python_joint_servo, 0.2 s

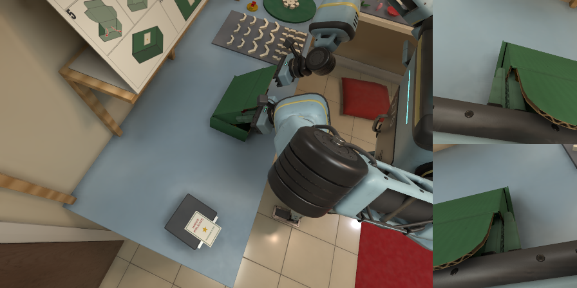R joints 137 23 -130 128 -143 72 124, 512 -114 134, 75 -1 -66, -2 -100 -1, 2. L joints 137 18 -129 124 -140 71 125, 516 89 131, 74 0 -67, 1 -100 1, 2. Torso joints 420. Base. Camera 465 473 726, 13 -40 -91, -91 -41 5
right.servo_j([2.400, 0.401, -2.272, 2.226, -2.488, 1.259, 2.164])
right.gripper.move(0.002)
left.servo_j([2.394, 0.320, -2.253, 2.170, -2.440, 1.246, 2.177])
left.gripper.move(0.002)
torso.move(0.420)
base.move(0.000, 0.000, 0.000)

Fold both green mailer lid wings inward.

right.servo_j([2.410, 0.417, -2.255, 2.222, -2.460, 1.246, 2.135])
right.gripper.move(0.000)
left.servo_j([2.411, 0.331, -2.243, 2.165, -2.404, 1.226, 2.148])
left.gripper.move(0.000)
torso.move(0.418)
